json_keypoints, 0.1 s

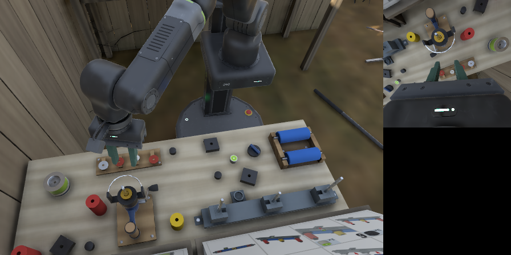R 558 -435 171, 20 -6 -98, -26 -97 0, 35. Camera 868 -321 750, -55 9 -83, 14 99 1
{"arm": {"points": [533.5, -427.9, 288.3, 564.8, -408.0, 170.9, 550.3, -461.4, 171.0]}}

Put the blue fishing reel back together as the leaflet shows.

{"arm": {"points": [481.7, -422.6, 266.1, 529.7, -406.4, 153.8, 516.1, -460.0, 153.9]}}
